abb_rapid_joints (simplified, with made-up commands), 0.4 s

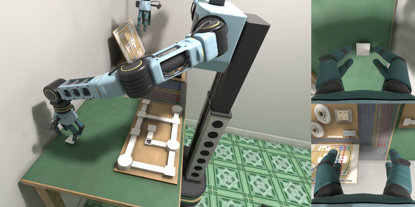R joints -17 128 26 121 -56 75 131, 390 -264 361, 0 0 -100, 0 100 0, 112, tips 19 -66 131, 19 66 131, -19 66 131, -19 -66 131. L joints 66 41 -87 51 -96 68 2, 560 372 54, 0 0 -100, 99 -14 0, 49, tips 18 33 131, 19 -33 131, -19 -33 131, -19 33 131. Torso joints 813. Base. Camera 183 839 658, 6 -79 -62, -98 -15 10
T_ROB_R: MoveAbsJ [-17.3,128.2,25.9,121.3,-56.4,75.1,131.4], v10, fine, tool0;
T_ROB_R: g_MoveTo 111.7;
T_ROB_R: Set_thumb [18.6,-65.9,131.2];
T_ROB_R: Set_index [18.6,65.7,131.2];
T_ROB_R: Set_middle [-18.6,65.7,131.2];
T_ROB_R: Set_ring [-18.6,-65.7,131.2];
T_ROB_L: MoveAbsJ [65.7,41.2,-87.0,50.9,-96.1,68.1,2.0], v10, fine, tool0;
T_ROB_L: g_MoveTo 49.2;
T_ROB_L: Set_thumb [18.4,32.6,131.3];
T_ROB_L: Set_index [18.6,-32.7,131.3];
T_ROB_L: Set_middle [-18.6,-32.7,131.3];
T_ROB_L: Set_ring [-18.6,33.2,131.3];
Set_torso [813.0];
Set_base [0.0,0.0,0.0];

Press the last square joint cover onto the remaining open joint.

T_ROB_L: MoveAbsJ [62.7,36.4,-86.7,42.4,-95.4,64.8,-2.2], v100, fine, tool0;
T_ROB_L: g_MoveTo 49.5;
T_ROB_L: Set_thumb [18.5,33.2,131.2];
T_ROB_L: Set_index [18.6,-33.4,131.0];
T_ROB_L: Set_middle [-18.6,-32.5,131.4];
T_ROB_L: Set_ring [-18.6,33.0,131.5];
Set_base [-0.1,0.1,0.0];
